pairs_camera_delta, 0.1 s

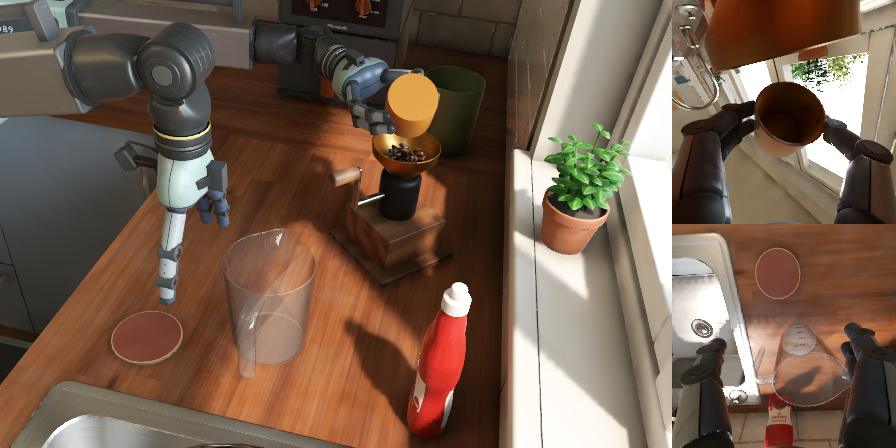R -174 32 784, -7 78 62, 22 -59 78, 126, tips 0 -75 146, 12 74 147, -12 74 147. L 98 -164 916, 54 53 -65, 82 -50 28, 64, tips 0 44 145, 12 -35 146, -12 -39 147. Camera 693, 7 -78 -62

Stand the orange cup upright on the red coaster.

R: position x=+0 y=+0 z=+0 | L: position x=-27 y=-16 z=-19 rotation rx=+5.8 ry=+8.0 rz=-2.2 grip=-15 thumb thumb_x=+0 thumb_y=-18 thumb_z=-3 index index_x=+0 index_y=+16 index_z=-3 middle middle_x=+0 middle_y=+16 middle_z=-2
